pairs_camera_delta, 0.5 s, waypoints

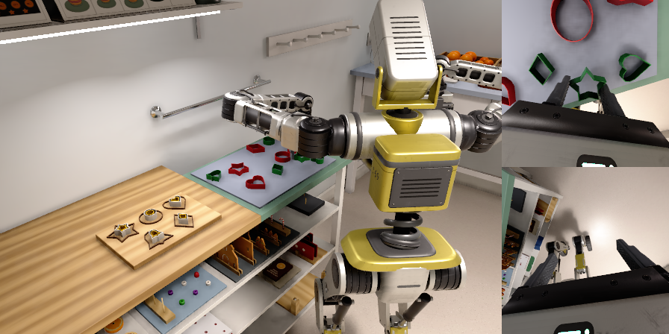R 608 -139 1348, 3 89 46, 100 -4 2, 110. L 189 -47 1486, 3 88 47, 98 -12 17, 55. Base. Camera 722, -3 -88 -47

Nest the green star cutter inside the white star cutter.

R: position x=+0 y=+0 z=+0 | L: position x=-149 y=+46 z=-93 rotation rx=-0.5 ry=-3.8 rz=-2.1 grip=-6 | base forward=+0 left=+0 turn_left=+0.0
